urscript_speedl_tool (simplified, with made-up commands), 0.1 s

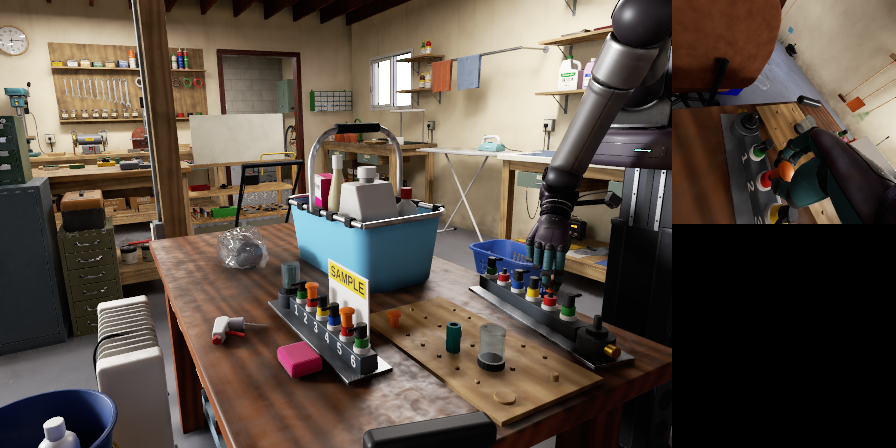R 434 335 875, -6 100 -4, -51 -7 -86, 12, tips 15 32 124, 24 58 125, 6 59 126, -10 43 56, -22 42 51. Base. Camera 435, -1 22 97, 100 3 0

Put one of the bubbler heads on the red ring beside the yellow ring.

speedl(in_tool([0.000, 0.000, 0.000, 0.00, 0.00, 0.00]), a=5)
rq_move(255)
set_thumb([0.000, 0.000, 0.000])
set_index([0.000, 0.000, 0.000])
set_middle([0.000, 0.000, 0.000])
set_ring([0.000, 0.000, 0.000])
set_little([0.000, 0.000, 0.000])
set_base([0.000, 0.000, 0.00])
